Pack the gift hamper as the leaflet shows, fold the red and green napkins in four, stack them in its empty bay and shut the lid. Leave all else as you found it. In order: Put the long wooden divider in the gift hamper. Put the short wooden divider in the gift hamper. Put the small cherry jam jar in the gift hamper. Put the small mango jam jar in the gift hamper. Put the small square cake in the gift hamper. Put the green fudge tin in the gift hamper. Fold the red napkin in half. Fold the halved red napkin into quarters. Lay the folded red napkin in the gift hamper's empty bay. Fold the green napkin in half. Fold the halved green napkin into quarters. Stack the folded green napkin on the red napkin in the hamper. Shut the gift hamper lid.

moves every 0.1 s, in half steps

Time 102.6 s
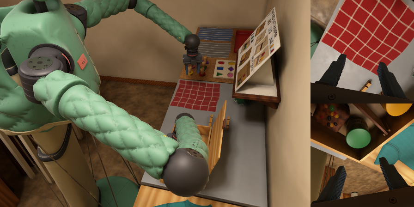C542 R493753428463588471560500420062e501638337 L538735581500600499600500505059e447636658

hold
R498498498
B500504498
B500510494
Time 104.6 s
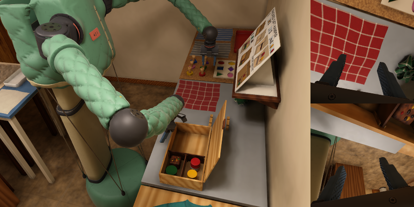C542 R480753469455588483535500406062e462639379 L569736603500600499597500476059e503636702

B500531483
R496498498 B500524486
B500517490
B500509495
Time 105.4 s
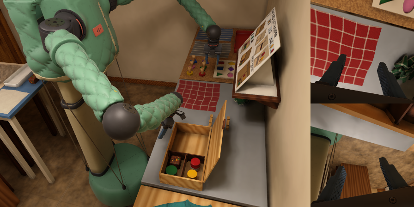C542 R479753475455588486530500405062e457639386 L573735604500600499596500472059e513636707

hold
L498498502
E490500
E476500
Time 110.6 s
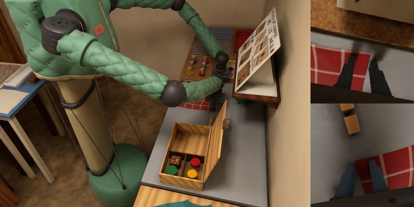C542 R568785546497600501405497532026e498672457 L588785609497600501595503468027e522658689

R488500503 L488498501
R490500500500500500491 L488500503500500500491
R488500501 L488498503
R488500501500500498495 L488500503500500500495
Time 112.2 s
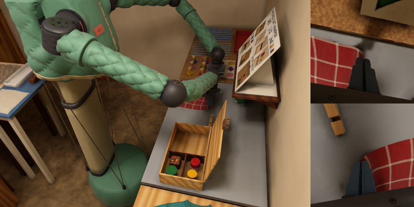C542 R561776549497600501405497532002e499667451 L581776612497600501595503468002e518651697

R450436512e505476486 L450436514
R443446518e501484489 L442448516
R437456520e500492492 L437458520
R431468521e499498496 L431466521
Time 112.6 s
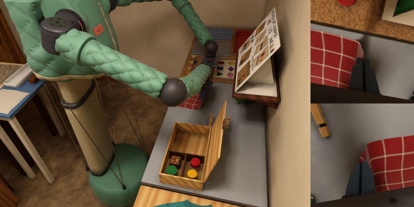C542 R549764552498600501405497532002e499661446 L569764615497600501595503468002e511644707

R428478524e500502500 L428476524
R426492526e499508506 L426490526
R424506527 L425506529
R432518525 L432518523
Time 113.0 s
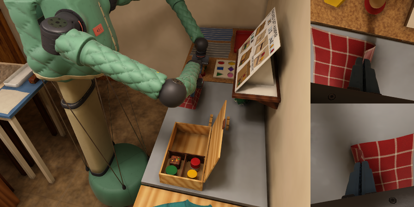C542 R534762558498600501405497532002e498662445 L554762621497600501595503468002e503641715

R437528522 L437528520
R444534516 L444532516
R448536513 L446536515
R451536512e494528518 L454536513
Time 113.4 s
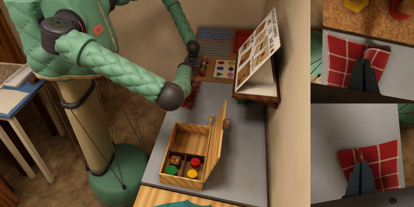C542 R521770562497600501405497532002e496669447 L542770625496600501594504467002e498643719

R460532512e496524517 L458532512
R475518506e497516513 L475518506
hold
hold
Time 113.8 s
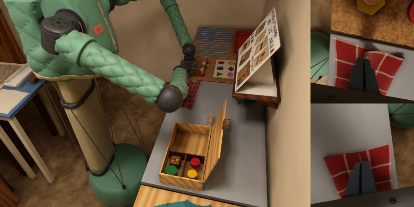C542 R516774564497600501405497532002e495672448 L536774627496600501595504468002e496644719

hold
hold
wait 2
R498496499 L495496497
hold
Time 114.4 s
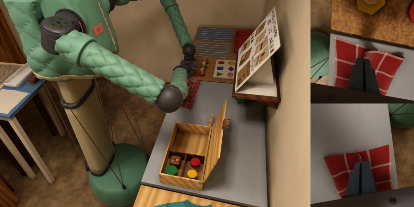C542 R516774564497600501405497532002e495672448 L536774627496600501595504468002e496644719

L498496499
hold
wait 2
R483506504500498500500 L479506505
R467516508 L459514510500498500500
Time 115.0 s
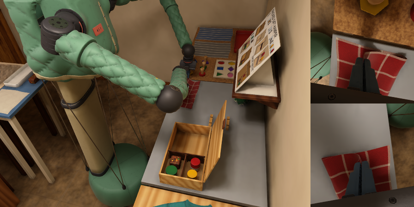C542 R514776564497600501405497531002e495672449 L534776628496600501595504468002e496644720

R465526509500498500500 L459526510500496500500
R475532506 L469532510
R484534504500498500500 L483532504
R490528500 L490528500e517514484
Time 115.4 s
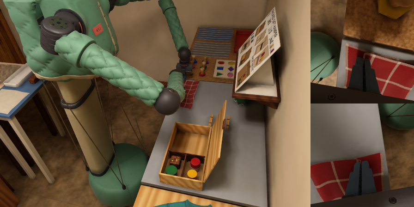C542 R510783566497600501405497530002e493678451 L528783629496600501595504469002e495647720

R496514499 L496514499e515508486
hold
R498498500
hold
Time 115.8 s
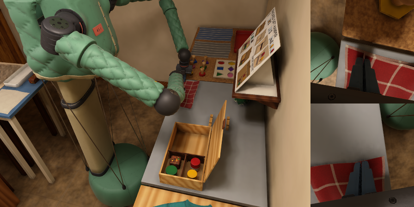C542 R510784566497600501405497530002e493679451 L528784629496600501595504469002e496647719

hold
hold
R490496500502500500513 L498498499
R480496503502500500524 L496498499502498500512
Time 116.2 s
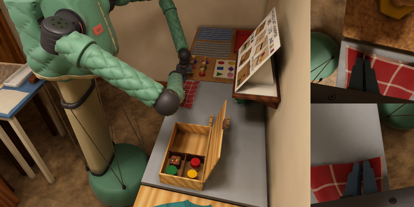C542 R509784566497600501405497530005e492679451 L528784629496600501595504469002e496647719

R465496509e502504510 L490498500
R458494512 L482498502500500500524
R462480511 L471496507
R473464507500498500500 L462494511
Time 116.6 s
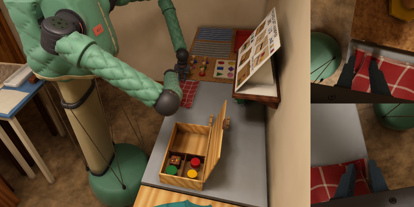C542 R501781569497600502405497530026e492680451 L524784631496600501595504470026e494647720

R496452499500490498500 L461486510
R513452495501478498506 L469474508
R531466490506460499500 L484456500
R540484486506444499509e525450502 L494444485500506500505
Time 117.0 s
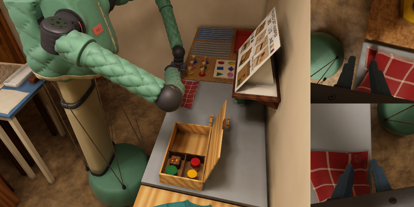C542 R505774568498600503400498508035e495672449 L519778632496600501595504469026e490644724

R548492484507436496500e526448506 L490456451500526498500
R548492486508434498504 L477478417500544498505
R546494485508436500500 L468492403500552498500
R548492484508434500504 L465492399500556498505e564536441
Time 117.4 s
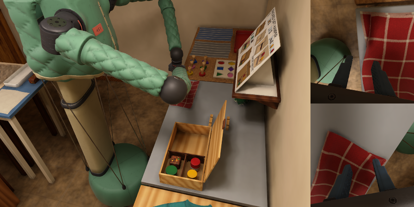C542 R516773565496600508408499460043e500662449 L514773615498600501580502441041e496648718

R544492485508436500500 L464492404500554498500
R542492488506436501503 L464490402500554498505
R538492489506436501500 L466492403500552498500
R533492490507434502500e513480518 L471492400500554498500e566532418
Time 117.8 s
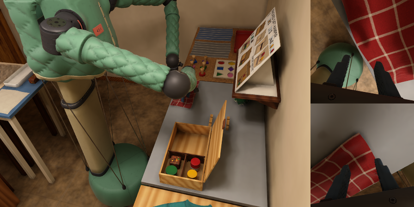C542 R525772562491599510437502422046e503655450 L508772594500600501550501414046e509655705

R526494487507434504500e511484520 L481492398500554498500e571526411
R522492488505436505500 L489492398498552500500e566520410
R513492493505436505500 L499492397498550500500e565516404
R505492497503440505500 L508492405498546499500
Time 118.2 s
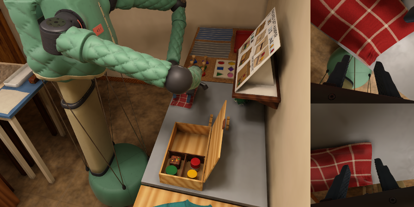C542 R530771560482598508480504402046e505651453 L507771572501600500514500401046e523660685

R500494498503462503500 L504494439500528498500
L499496478500510500500
R496496499500498500500
hold
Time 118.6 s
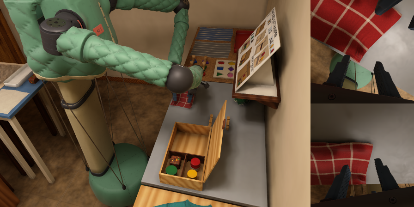C542 R530770560480598506491504400046e506651454 L507770567501600500506500400046e527661678

hold
hold
hold
hold
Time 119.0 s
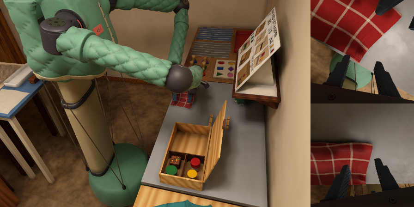C542 R530770560480598506491504400046e506651454 L508771567501600500506500400046e527661678

R498498499 L498500499
hold
hold
R498498499
hold
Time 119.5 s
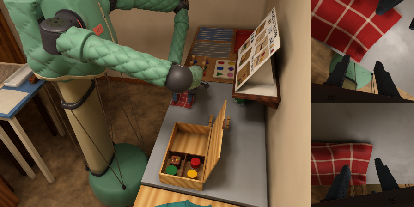C542 R530771560480598506491504400046e506651454 L507771567501600500506500400046e527661678

R497516497501504498503 L498516500502504500503
R494548493505510497500 L497546505508510500500
R492564492508510498500 L497562505508512500500
R496558491e485546508 L498556500
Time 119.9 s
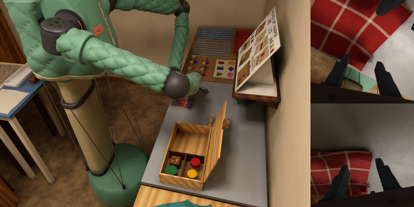C542 R529781559481598511486508401049e503658453 L508781568501600504500504400049e528665674

R497538497 L498538500
R498522500500500498500 L496522501
R497512503500500498488 L497510505500500500488
R498508509 L498502509
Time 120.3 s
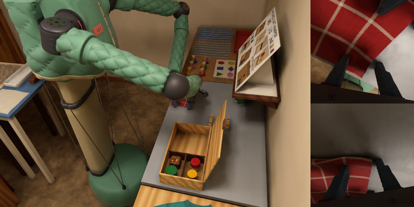C542 R529785559482598510486507401049e502661455 L507785568501600503500503400045e527668673

R499508513502500500475 L497500513502500500476
R498506519 L499500515
R499506521504500499490 L499500513500500500490
R499506523504500499490 L499500515500500500490
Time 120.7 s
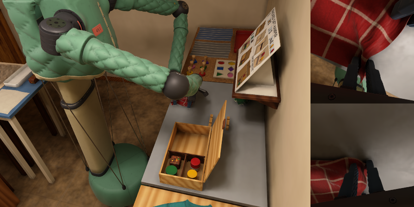C542 R530785561482598509485506401015e503662457 L507785571501600504500504400015e526667675

R499504523504500499491 L498502515500500500493
R499504523506498501491 L498502515500500500493
R498504517506498501495 L497502511500500500495
L498502507500500500495
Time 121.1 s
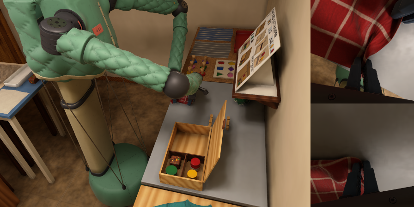C542 R530785565482598510486508401007e503663459 L507785574501600504500504400007e525666678

hold
hold
hold
hold
